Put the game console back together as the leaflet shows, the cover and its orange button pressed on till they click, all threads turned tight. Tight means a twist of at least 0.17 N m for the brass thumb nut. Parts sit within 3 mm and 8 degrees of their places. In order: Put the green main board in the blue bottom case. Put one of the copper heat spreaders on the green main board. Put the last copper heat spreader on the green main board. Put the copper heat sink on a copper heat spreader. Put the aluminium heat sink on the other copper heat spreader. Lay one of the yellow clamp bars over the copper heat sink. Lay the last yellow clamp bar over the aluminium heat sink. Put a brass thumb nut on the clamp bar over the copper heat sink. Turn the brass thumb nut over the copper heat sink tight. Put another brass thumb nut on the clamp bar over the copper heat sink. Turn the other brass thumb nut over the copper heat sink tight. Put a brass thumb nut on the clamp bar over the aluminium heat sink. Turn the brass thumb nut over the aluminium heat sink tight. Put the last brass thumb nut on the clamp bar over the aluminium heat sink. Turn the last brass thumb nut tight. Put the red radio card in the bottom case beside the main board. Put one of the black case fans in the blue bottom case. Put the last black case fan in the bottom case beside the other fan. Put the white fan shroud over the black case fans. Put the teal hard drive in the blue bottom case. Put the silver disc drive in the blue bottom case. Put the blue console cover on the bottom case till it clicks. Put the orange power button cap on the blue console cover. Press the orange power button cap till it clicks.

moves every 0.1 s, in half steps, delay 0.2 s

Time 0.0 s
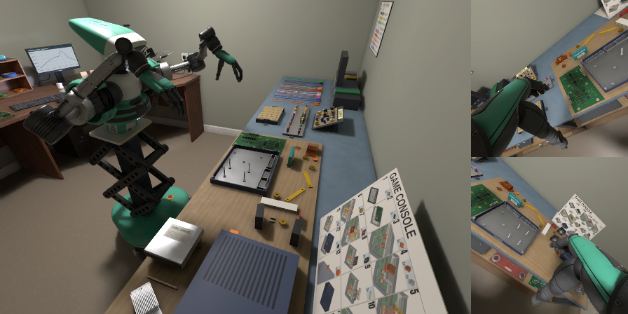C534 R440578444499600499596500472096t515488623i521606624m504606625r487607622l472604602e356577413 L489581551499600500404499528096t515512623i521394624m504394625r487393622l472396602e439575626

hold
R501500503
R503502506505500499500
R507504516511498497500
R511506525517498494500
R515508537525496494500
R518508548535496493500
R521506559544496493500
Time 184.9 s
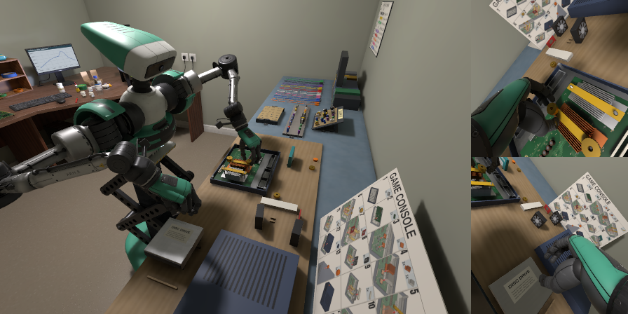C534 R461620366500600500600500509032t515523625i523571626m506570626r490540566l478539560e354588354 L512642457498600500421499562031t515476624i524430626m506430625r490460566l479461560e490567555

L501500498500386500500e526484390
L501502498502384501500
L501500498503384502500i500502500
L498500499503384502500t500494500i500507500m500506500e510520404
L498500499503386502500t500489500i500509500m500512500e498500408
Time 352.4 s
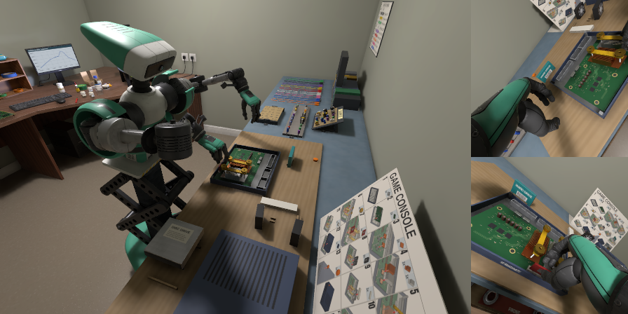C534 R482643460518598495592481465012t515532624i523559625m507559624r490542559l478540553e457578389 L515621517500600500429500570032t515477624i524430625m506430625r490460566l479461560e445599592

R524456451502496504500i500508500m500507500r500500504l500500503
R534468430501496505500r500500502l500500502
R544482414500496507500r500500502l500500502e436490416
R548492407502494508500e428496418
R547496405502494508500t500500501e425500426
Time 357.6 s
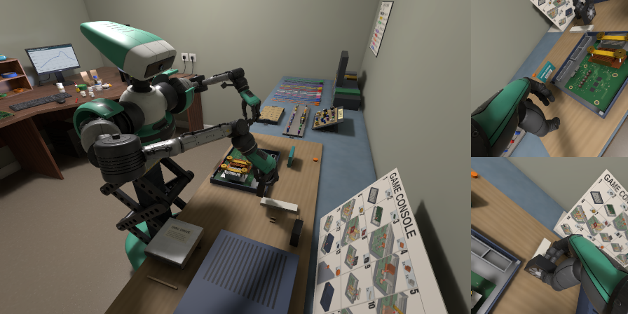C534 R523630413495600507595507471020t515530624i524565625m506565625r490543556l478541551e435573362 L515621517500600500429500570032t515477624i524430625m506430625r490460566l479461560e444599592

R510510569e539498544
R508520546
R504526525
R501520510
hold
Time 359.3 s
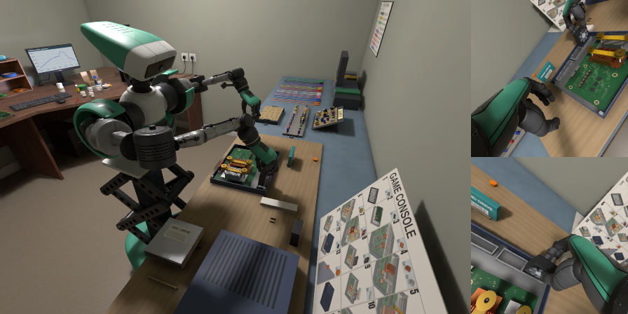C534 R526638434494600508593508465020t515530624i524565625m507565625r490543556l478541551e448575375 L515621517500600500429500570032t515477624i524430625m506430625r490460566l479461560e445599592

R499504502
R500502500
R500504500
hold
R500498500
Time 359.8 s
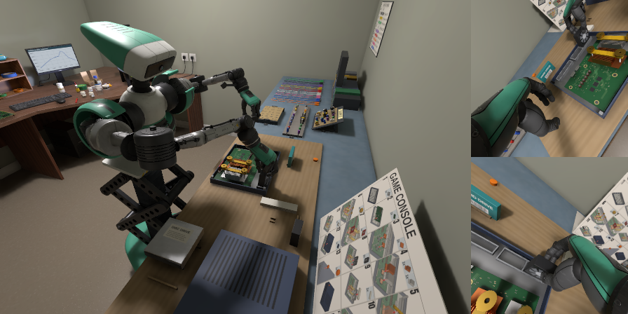C534 R526639434494600508593508465020t515530624i524565625m507565625r490543556l478541551e449576375 L515621517500600500429500570032t515477624i524430625m506430625r490460566l479461560e445599592

hold
hold
R500500500
hold
hold
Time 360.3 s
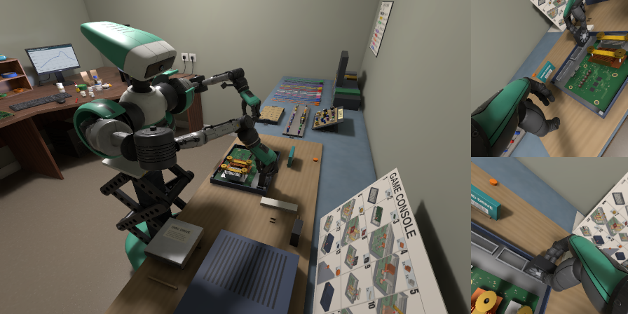C534 R526639434494600508593508465020t515530624i524565625m507564624r490543556l478541551e449576375 L515621517500600500429500570032t515477624i524430625m506430625r490460566l479461560e445599592

hold
R498498499
hold
R500498496501498498500
R502498492
R503500495497500501500
R503502499495500501500
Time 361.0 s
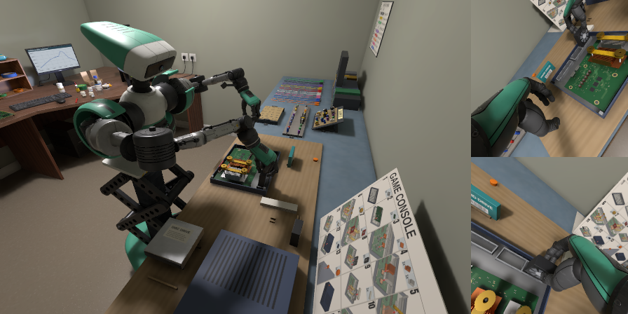C534 R526639434495600508594508466020t515530624i524565625m507564624r490543556l478541551e448576375 L515621517500600500429500570032t515477624i524430625m506430625r490460566l479461560e445599592

R501504505492500502500
R502506508489498503500
R499508509488498500500
R494508506492500493500t502517496m499493498
R490510506494500487500
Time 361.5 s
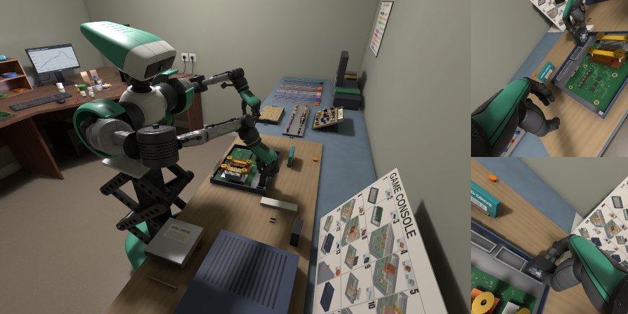C534 R527640434493600501594507466020t514529624i524564625m507564624r490543556l478541551e450575377 L515621517500600500429500570032t515477624i524430625m506430625r490460566l479461560e445599592

R501500498500500500500
R505500499502500508500
hold
R500502500
hold
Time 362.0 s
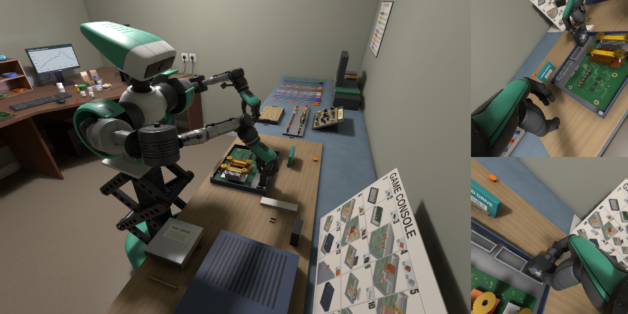C534 R527640434495600499594505466020t514530625i524565625m506565625r490543556l478541551e450575378 L515621517500600500429500570032t515477624i524430625m506430625r490460566l479461560e444599592

hold
R498494499
R498488499
R500488500
hold
hold
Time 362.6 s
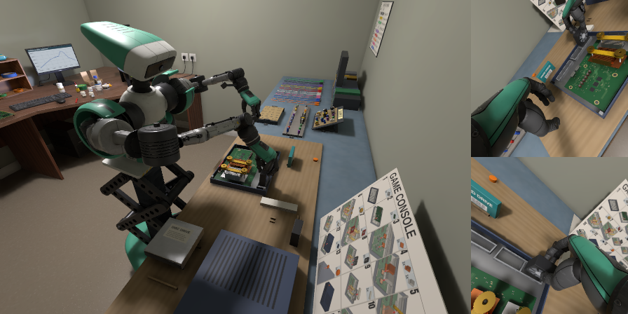C534 R527638434495600499594505466020t515530625i524565625m506565625r490543556l478541551e450575378 L515621517500600500429500570032t515477624i524430625m506430625r490460566l479461560e445599592

hold
R496498500502498489500
R491496499502498480500
R488496500503498476500
R487496502503500479500
R486496504502500485500
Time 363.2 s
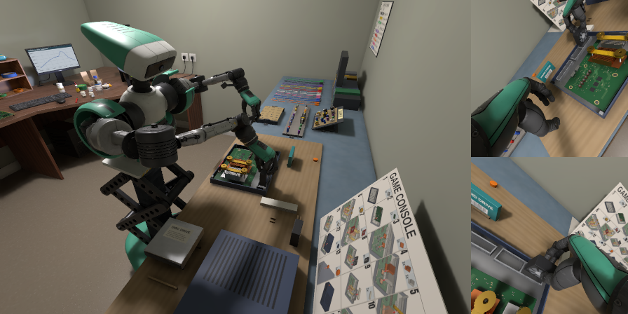C534 R526638434502600500594499467020t515530625i524565625m506565625r490543556l478541551e449575376 L515621517500600500429500570032t515477624i524430625m506430625r490460566l479461560e445599592

R486494504502500489500
R490496501
hold
hold
hold
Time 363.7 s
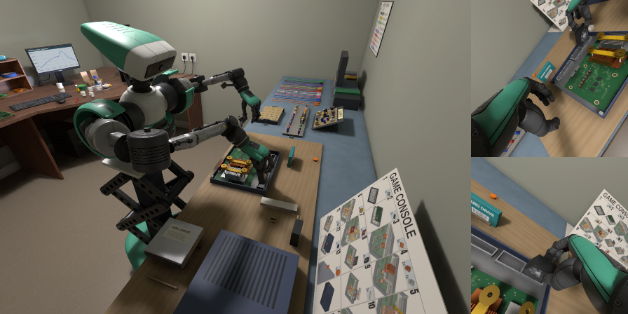C534 R524637435514599502593487467020t515530625i524565625m506565625r490543556l478541551e446575372 L515621517500600500429500570032t515477624i524430625m506430625r490460566l479461560e445599592

hold
R499500502
R498502503501500503500
R499506502e502496504
R500508500
R500508500
R498506499
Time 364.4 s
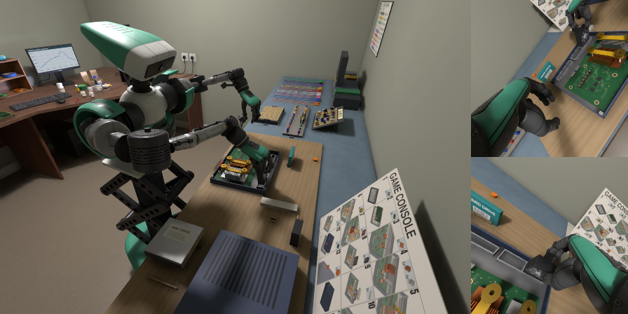C534 R523638435513599502594489467020t515530625i524565625m506565625r490543556l478541551e446575372 L515621517500600500429500570032t515477624i524430625m506430625r490460566l479461560e445599592

R498504499
R500502500
R500502500
R500502500
R500504500
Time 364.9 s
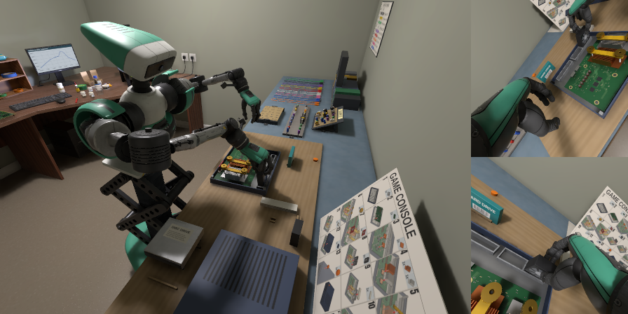C534 R523639435513599502594488467020t515530625i524565625m506565625r490543556l478541551e446575372 L515621517500600500429500570032t515477624i524430625m506430625r490460566l479461560e445599592

hold
R500502500
R498504499
hold
hold
